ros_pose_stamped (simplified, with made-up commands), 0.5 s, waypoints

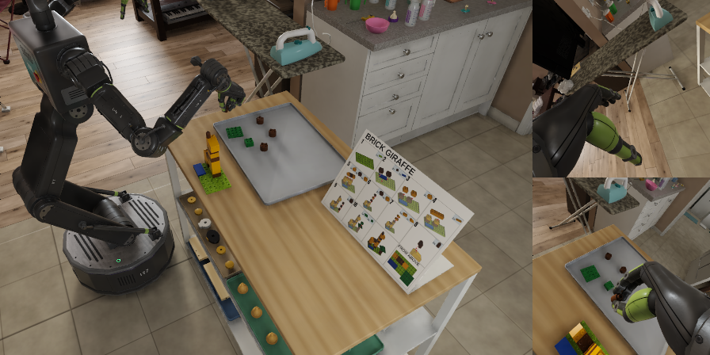R 394 -480 244, -11 20 -97, 99 15 -8, 6, tips 16 37 124, 24 60 126, 6 56 125, -10 43 56, -22 42 51. L 444 258 335, 0 0 -100, -100 0 0, 96, tips 15 12 123, 21 -106 124, 4 -106 125, -13 -107 122, -28 -104 102. Base. Camera -293 -1510 1070, 47 56 -69, 76 -65 0
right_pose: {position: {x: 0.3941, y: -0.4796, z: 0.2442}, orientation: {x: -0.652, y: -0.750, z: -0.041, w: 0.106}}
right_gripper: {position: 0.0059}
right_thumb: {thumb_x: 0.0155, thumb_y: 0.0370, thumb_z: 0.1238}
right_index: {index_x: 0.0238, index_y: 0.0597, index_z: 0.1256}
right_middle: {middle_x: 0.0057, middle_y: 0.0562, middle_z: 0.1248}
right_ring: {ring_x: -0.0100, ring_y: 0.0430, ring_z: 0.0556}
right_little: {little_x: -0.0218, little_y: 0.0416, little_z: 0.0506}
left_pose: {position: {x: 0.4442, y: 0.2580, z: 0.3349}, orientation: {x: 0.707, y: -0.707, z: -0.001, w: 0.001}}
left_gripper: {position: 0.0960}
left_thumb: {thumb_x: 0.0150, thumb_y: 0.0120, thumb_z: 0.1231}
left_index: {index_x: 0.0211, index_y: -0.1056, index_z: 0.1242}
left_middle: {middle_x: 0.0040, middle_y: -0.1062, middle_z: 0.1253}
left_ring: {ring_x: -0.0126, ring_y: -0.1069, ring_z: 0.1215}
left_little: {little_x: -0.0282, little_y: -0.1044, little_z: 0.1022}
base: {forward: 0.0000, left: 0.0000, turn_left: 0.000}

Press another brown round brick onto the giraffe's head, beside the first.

right_pose: {position: {x: 0.3462, y: -0.4988, z: 0.2962}, orientation: {x: -0.401, y: -0.902, z: -0.014, w: 0.157}}
right_gripper: {position: 0.0000}
right_thumb: {thumb_x: 0.0169, thumb_y: 0.0522, thumb_z: 0.1184}
right_index: {index_x: 0.0218, index_y: 0.0491, index_z: 0.1219}
right_middle: {middle_x: 0.0055, middle_y: 0.0495, middle_z: 0.1217}
right_ring: {ring_x: -0.0101, ring_y: 0.0428, ring_z: 0.0556}
right_little: {little_x: -0.0212, little_y: 0.0411, little_z: 0.0516}
left_pose: {position: {x: 0.4443, y: 0.2583, z: 0.3351}, orientation: {x: 0.707, y: -0.707, z: 0.000, w: 0.001}}
